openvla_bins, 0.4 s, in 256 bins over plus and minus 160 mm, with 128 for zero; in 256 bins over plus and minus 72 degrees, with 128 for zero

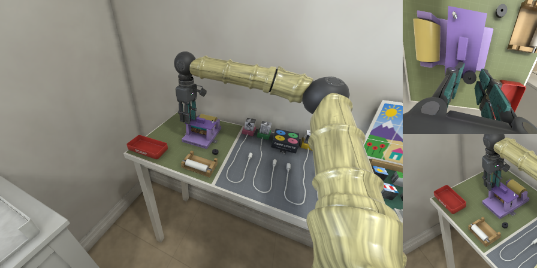R -61 -78 799, 0 83 56, -54 47 -70, 35. Base. Head -25 34. Camera 497, 0 -83 -56

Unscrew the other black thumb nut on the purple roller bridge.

128 118 121 128 151 144 80 128 128 128 128 128
